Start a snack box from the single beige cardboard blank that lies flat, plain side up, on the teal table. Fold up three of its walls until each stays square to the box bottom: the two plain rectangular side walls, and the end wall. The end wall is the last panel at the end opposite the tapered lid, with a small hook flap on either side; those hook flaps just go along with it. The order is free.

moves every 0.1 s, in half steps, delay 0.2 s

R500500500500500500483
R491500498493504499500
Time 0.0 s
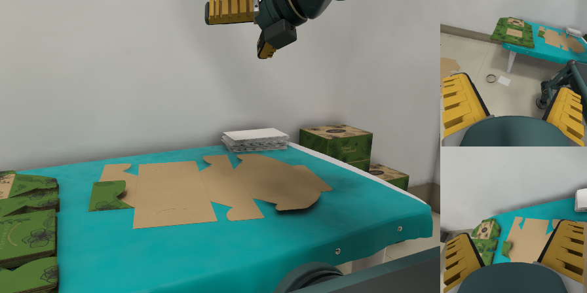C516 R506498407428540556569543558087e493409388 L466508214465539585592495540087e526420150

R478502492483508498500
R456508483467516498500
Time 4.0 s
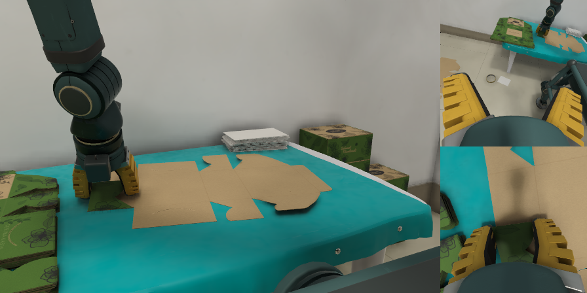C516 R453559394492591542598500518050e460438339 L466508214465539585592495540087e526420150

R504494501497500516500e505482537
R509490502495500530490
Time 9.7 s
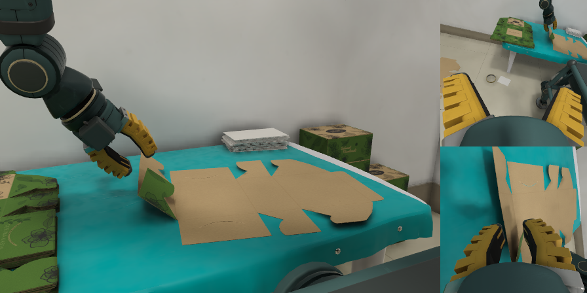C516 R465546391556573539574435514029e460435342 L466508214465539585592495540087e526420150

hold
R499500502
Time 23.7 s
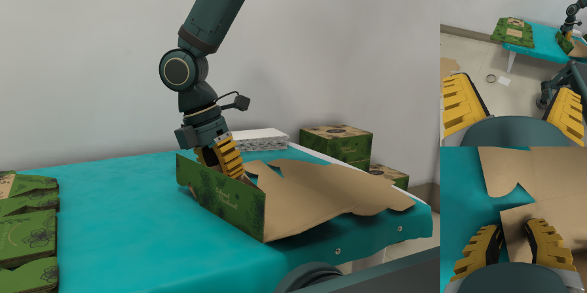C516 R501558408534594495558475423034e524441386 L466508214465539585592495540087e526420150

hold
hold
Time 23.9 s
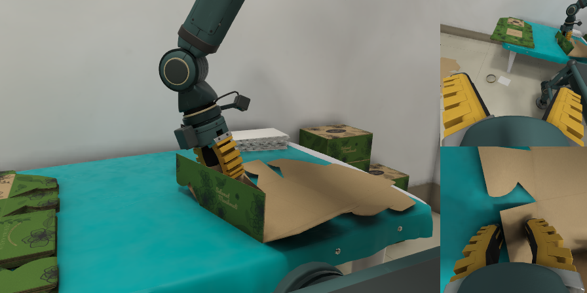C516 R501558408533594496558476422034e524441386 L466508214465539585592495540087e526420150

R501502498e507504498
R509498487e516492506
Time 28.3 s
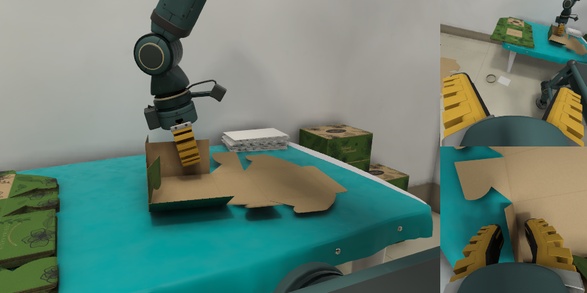C516 R485553419523597510519505402034e513436387 L466508214465539585592495540087e526420150

hold
hold
R500486500
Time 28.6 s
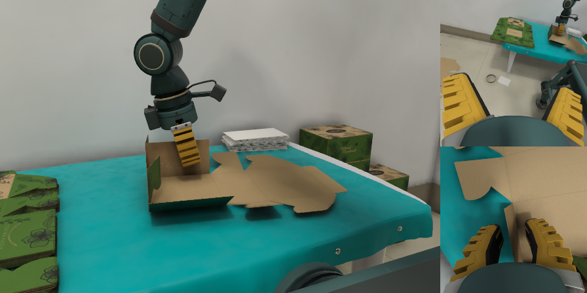C516 R485553419523597510519506402034e513436387 L466508214465539585592495540087e526420150

R500468500500502500500
R501452496500510503500
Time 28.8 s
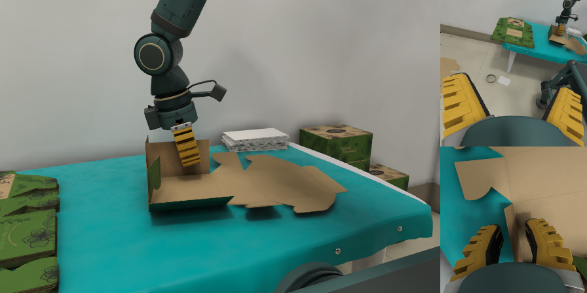C516 R485552419523597510519505402034e513436387 L466508214465539585592495540087e526420150

R503446487498522506500
R508452478494540510500e537452527
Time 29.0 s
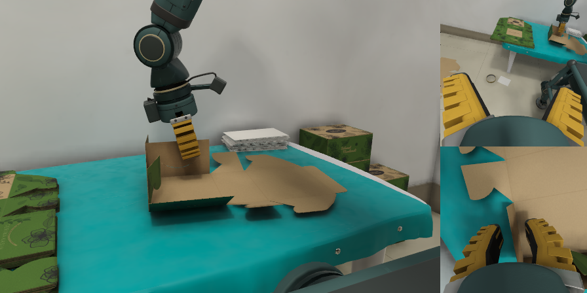C516 R485546419522597509516506402034e514429390 L466508214465539585592495540087e526420150

R509464468488556516500e552466522
R511480460487568521500e558478516
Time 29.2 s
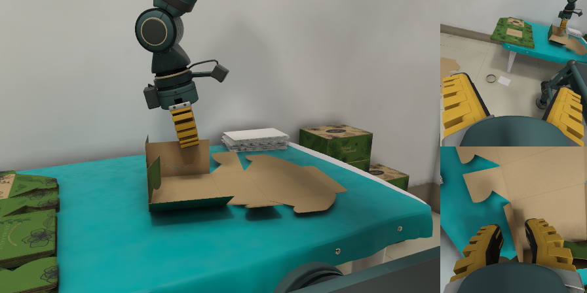C516 R485542418521598507507505400034e515425392 L466508214465539585592495540087e526420150

R511490457487576521500e563484510
R514494454486580522500e567492508
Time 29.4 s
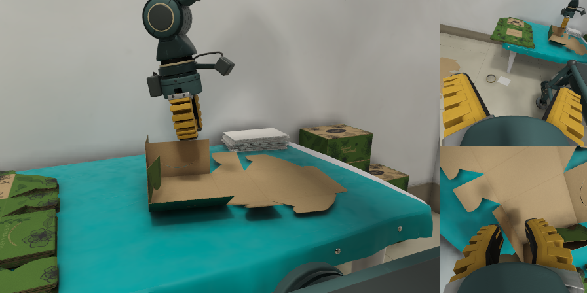C516 R486539414514599498484501401034e521421395 L466508214465539585592495540087e526420150

R514494454485580524500e570490505
R514492454486578522500e564488503
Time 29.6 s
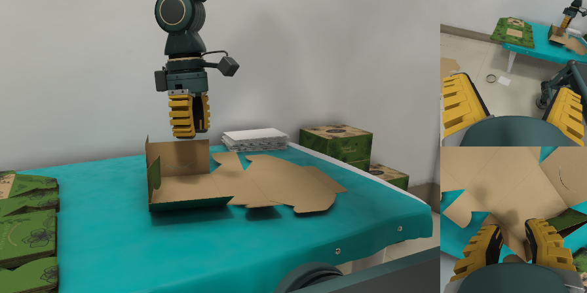C516 R488538409505599491456494410034e527419396 L466508214465539585592495540087e526420150

R511492454486580522500e544478504
R512496452487580524500e524474505
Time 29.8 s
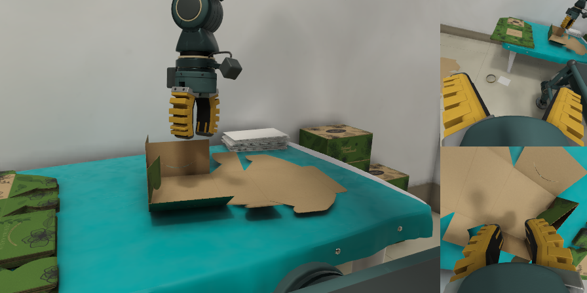C516 R489537404493599486433485427034e534418397 L466508214465539585592495540087e526420150

R514500454487580524500e498472506
R512502452485578524500e452470506
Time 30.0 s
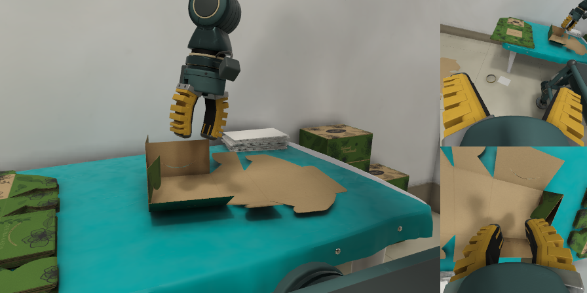C516 R490536399480597485416475451034e539416397 L466508214465539585592495540087e526420150

R511502454485580524500e444482504
R513504455486582522500e477508499
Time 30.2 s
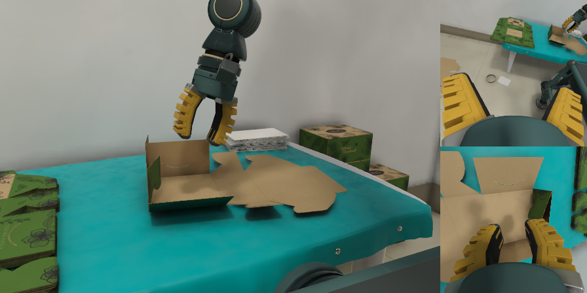C516 R492536394468594489408466479034e539412398 L466508214465539585592495540087e526420150

R517508459489580522500e522526496
R514508457487580524500e536540492
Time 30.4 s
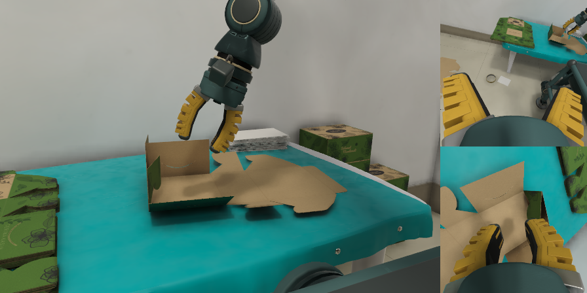C516 R493537389458590494410458509034e532410398 L466508214465539585592495540087e526420150

R513508455487580524500e515546489
R513508455487580524500e498548487
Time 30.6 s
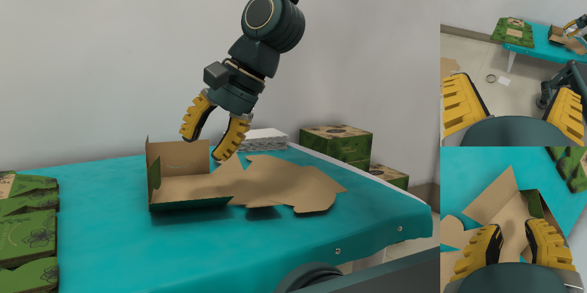C516 R495538384450587504420452536034e534413398 L466508214465539585592495540087e526420150

R511512457489574522500e495552485
R510520464490564518500e500556482
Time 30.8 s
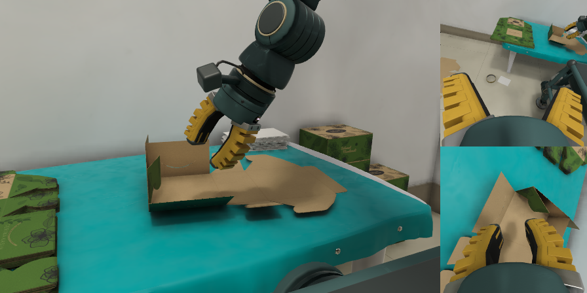C516 R496538379446582516439448561034e536417397 L466508214465539585592495540087e526420150

R509526471492552515500e496554480
R505526483495530509500e496542483
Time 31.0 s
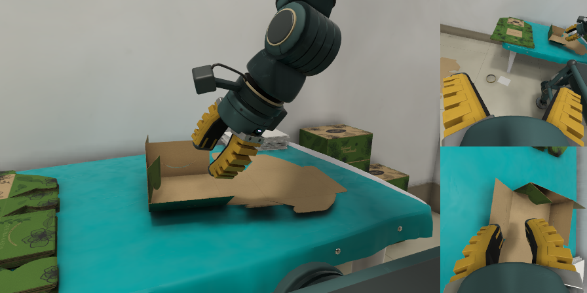C516 R498540375445579527462448576034e536423395 L466508214465539585592495540087e526420150

R502522491499514504500
R501512498
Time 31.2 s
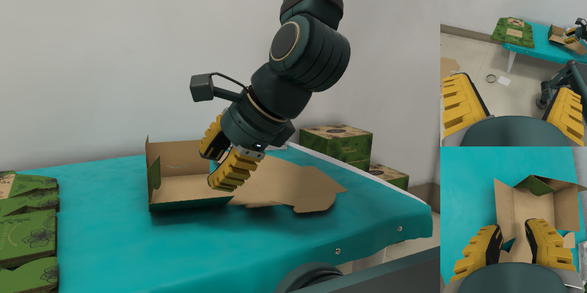C516 R499544371447577535480449583034e535431392 L466508214465539585592495540087e526420150

R500504500500502500500
hold
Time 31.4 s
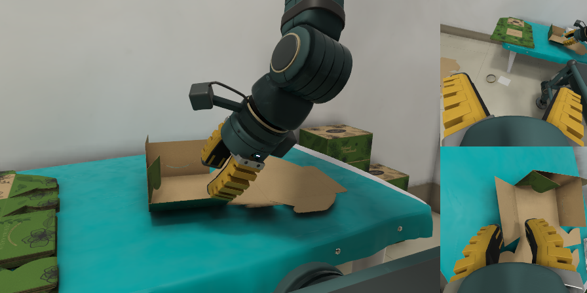C516 R499545371447577536482448584034e536432392 L466508214465539585592495540087e526420150

hold
R499514502
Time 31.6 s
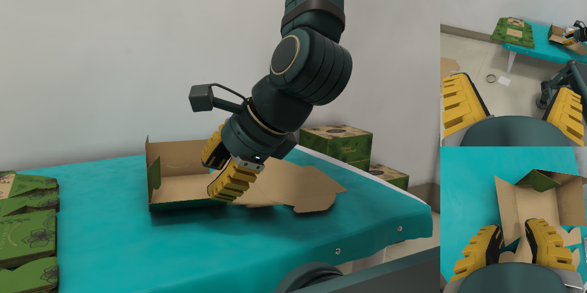C516 R499545371448577536483448584034e536433391 L466508214465539585592495540087e526420150

R497528503
R492536506
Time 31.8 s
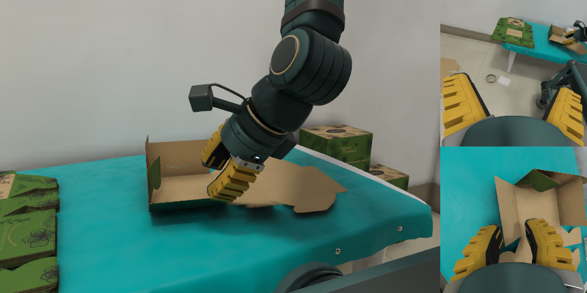C516 R499546371448577536482449584034e536433391 L466508214465539585592495540087e526420150

R485538511
R485530511
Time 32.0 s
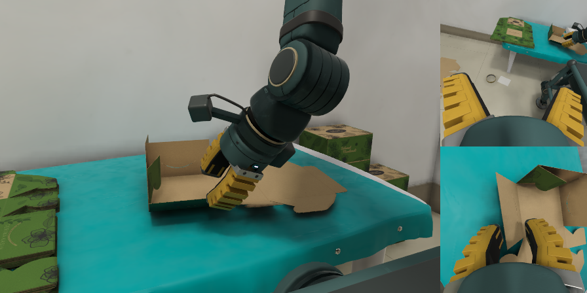C516 R498549372448577536482448584034e536435390 L466508214465539585592495540087e526420150

R488520508500500500466
R495510503
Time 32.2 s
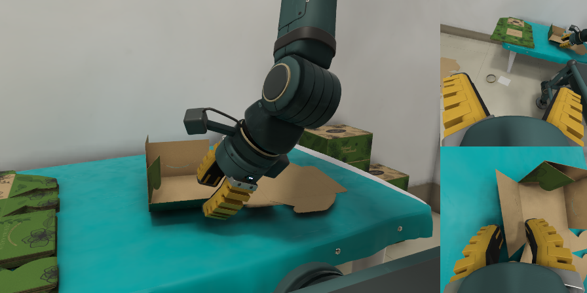C516 R497553373448577536482448584034e535438389 L466508214465539585592495540087e526420150

hold
hold
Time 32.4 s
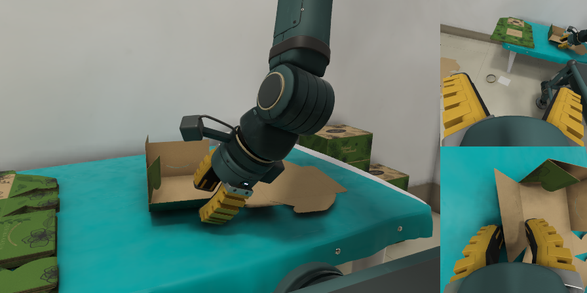C516 R496555374447577536482449584034e534440388 L466508214465539585592495540087e526420150

hold
hold
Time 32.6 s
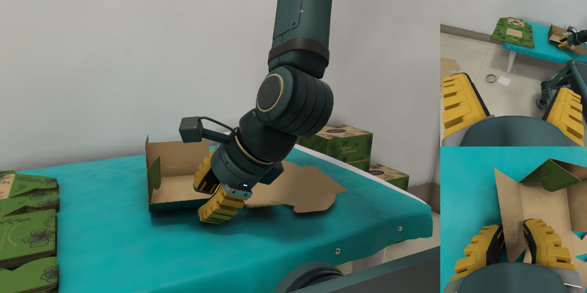C516 R496555374448577536482449584019e534440387 L466508214465539585592495540087e526420150

hold
R499498502496500499500
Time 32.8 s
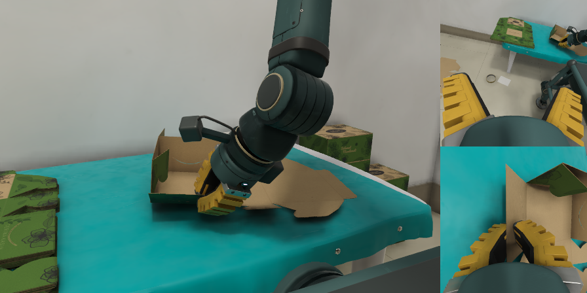C516 R496555374448577537482448584001e533440388 L466508214465539585592495540087e526420150

R499494504493500499500
R498488511484500497500
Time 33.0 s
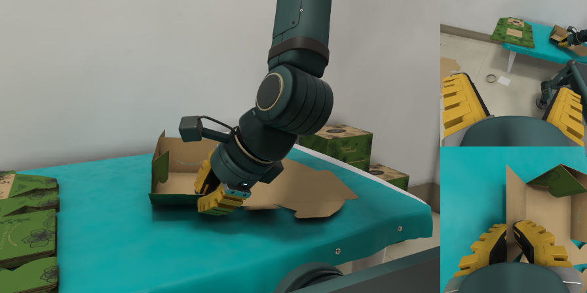C516 R496555374448577536482448584001e533440388 L466508214465539585592495540087e526420150

R497486519476500495500
R495486524468500494500
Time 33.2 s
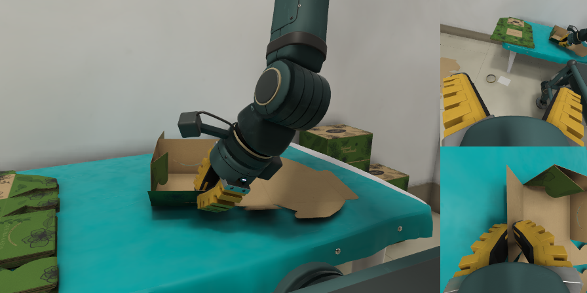C516 R495554375448579534482451585000e533438388 L466508214465539585592495540087e526420150

R493486526463500494500
R493490526458500493500
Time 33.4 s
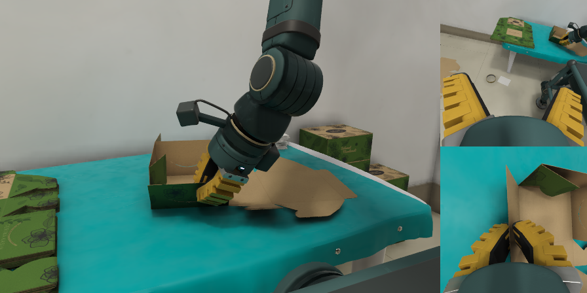C516 R495552378451584523481464591000e533432392 L466508214465539585592495540087e526420150

R493492526455498490500
R497496521463498491500
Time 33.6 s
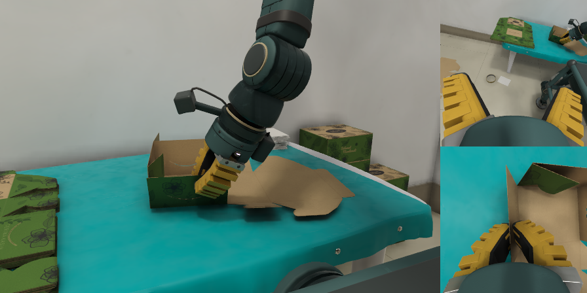C516 R494551380452587513480475595000e534429393 L466508214465539585592495540087e526420150

R498498517474500493500
R501500508484500497500
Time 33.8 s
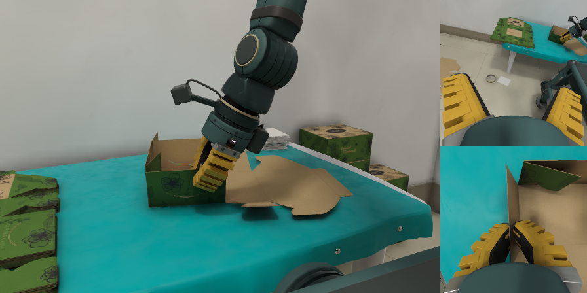C516 R493550383455589499479490597000e538426394 L466508214465539585592495540087e526420150

hold
R500500500
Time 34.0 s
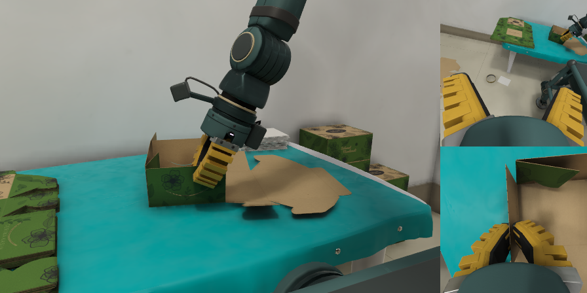C516 R493550384457590492479499598000e543427393 L466508214465539585592495540087e526420150

hold
hold
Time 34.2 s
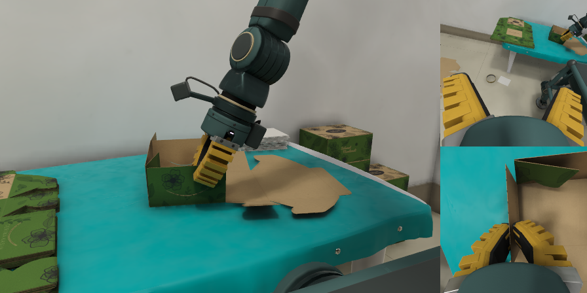C516 R493550384457590490479501598000e546428393 L466508214465539585592495540087e526420150

R500500500497500500500
R497502503491500498500
R498502509484500497500
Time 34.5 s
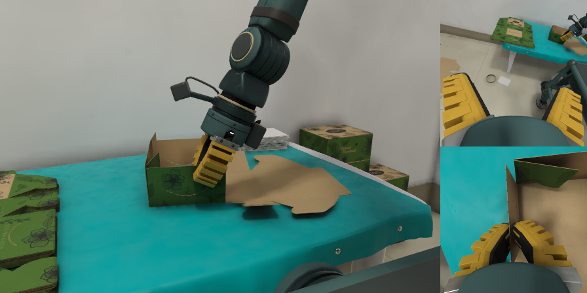C516 R493550384457590490479500598000e546428393 L466508214465539585592495540087e526420150

R498500511477500496500
R501500514473500498500
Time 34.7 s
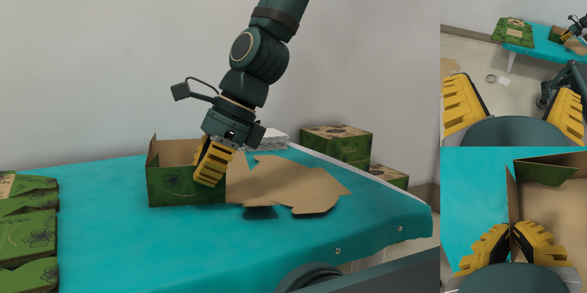C516 R493550385458590486479505598000e549430391 L466508214465539585592495540087e526420150

R499502513473500498500
R499502513471500496500
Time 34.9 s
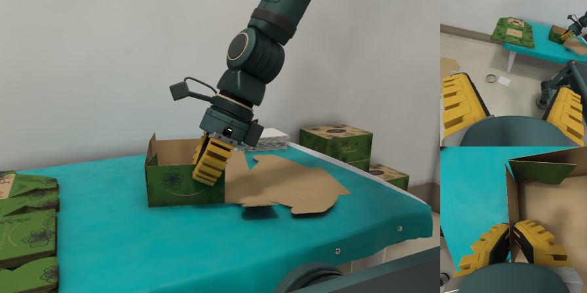C516 R493550386459589480479512597000e551432390 L466508214465539585592495540087e526420150

R498502511474500496500
R499502507481500497500
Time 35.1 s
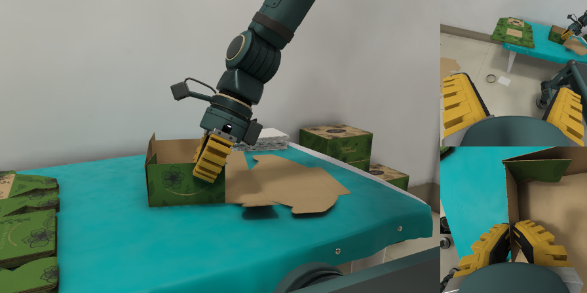C516 R493550387460587471480522595000e554435388 L466508214465539585592495540087e526420150

R499500504490500499500
R500500497506500502500
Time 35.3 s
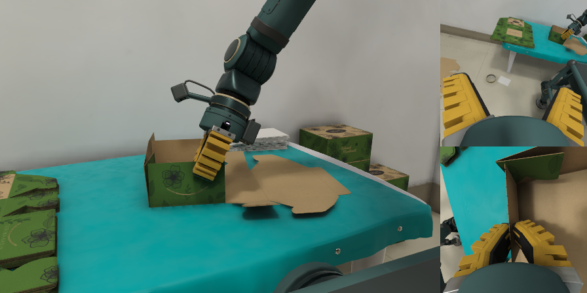C516 R493550389461584463480532593000e553438386 L466508214465539585592495540087e526420150

R499500492521500503500
R501500487527500502500
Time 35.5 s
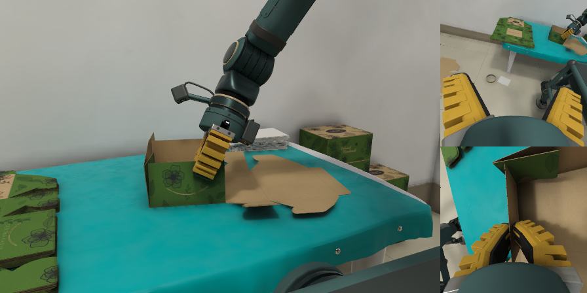C516 R493550389461583459480536591000e552439386 L466508214465539585592495540087e526420150

R501498487526500504500
R499498492516496503500
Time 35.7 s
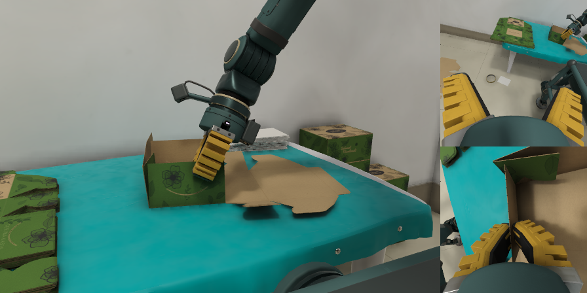C516 R493550388460586468480526594000e553436388 L466508214465539585592495540087e526420150

R496496499506494500526
R493498502500494500500
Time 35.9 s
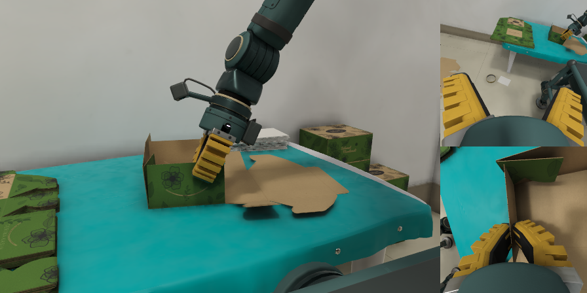C516 R493550387459588474479519596000e553434389 L466508214465539585592495540087e526420150

R493498502500494500500
R496500502500496500500
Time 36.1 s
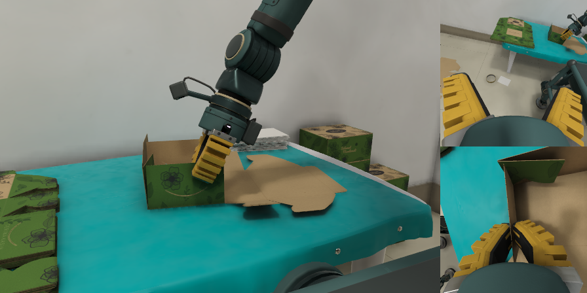C516 R493550386460588475477516596000e552433389 L466508214465539585592495540087e526420150

hold
hold
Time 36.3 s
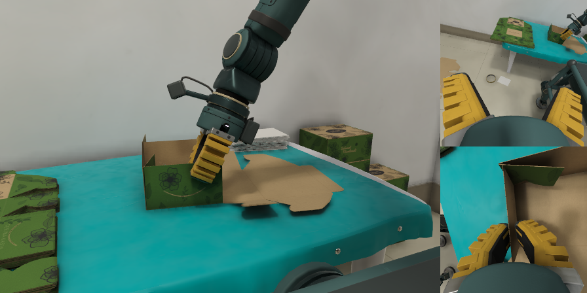C516 R492550387460588474475516595020e552433389 L466508214465539585592495540087e526420150

hold
hold
